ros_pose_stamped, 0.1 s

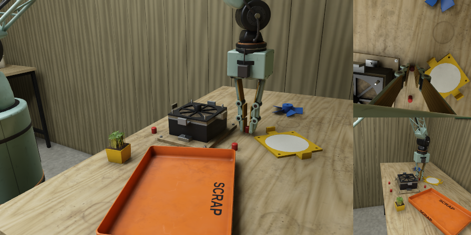R 508 -672 31, 0 0 -100, 0 -100 0, 17. Base. Camera -371 -1000 408, 77 53 -35, 55 -83 -5
pose: {position: {x: 0.5078, y: -0.6723, z: 0.0307}, orientation: {x: -1.000, y: 0.002, z: 0.001, w: 0.000}}
gripper: {position: 0.0166}
base: {forward: 0.0000, left: 0.0000, turn_left: 0.000}

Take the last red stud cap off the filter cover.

pose: {position: {x: 0.5078, y: -0.6723, z: 0.0267}, orientation: {x: -1.000, y: 0.002, z: 0.001, w: 0.000}}
gripper: {position: 0.0329}
base: {forward: -0.0001, left: 0.0000, turn_left: 0.000}
